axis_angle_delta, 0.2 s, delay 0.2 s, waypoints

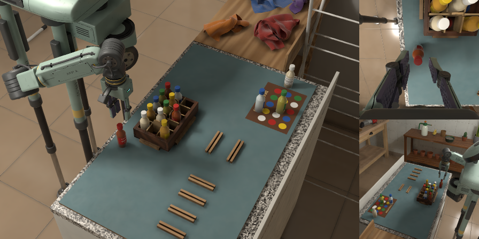R 383 -219 160, 1 1 -100, 100 1 1, 36. Base. Camera 1064 -1023 1273, -33 58 -74, 87 49 0

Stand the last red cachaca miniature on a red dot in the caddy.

position: -0.2 -1.3 -1.9; rotation: -0.60 0.39 -0.70 0.9
base: 0.1 0.0 -0.1
